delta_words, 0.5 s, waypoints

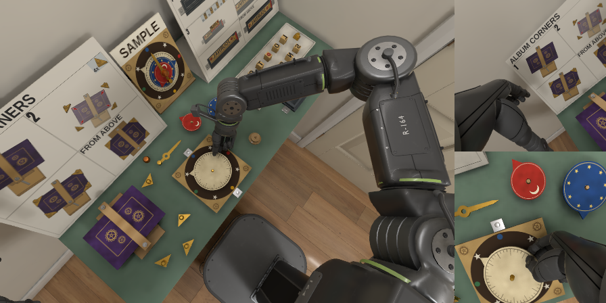R 16 639 164, -15 53 -84, 9 85 52, 0, tips 18 51 95, 20 63 106, 5 60 105, -8 34 56, -18 33 50. L -307 430 -105, 0 100 0, 79 0 -62, 81, tips 13 10 103, 18 -89 104, 3 -90 105, -11 -90 102, -24 -88 86. Base. Camera 685, 8 96 27, 100 -8 0

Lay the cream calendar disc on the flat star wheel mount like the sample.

R right 3 up 2 away 20 open 7t500496501i500501500m500510500r500500500l501500501 L right 0 tipaway 0 B500500500
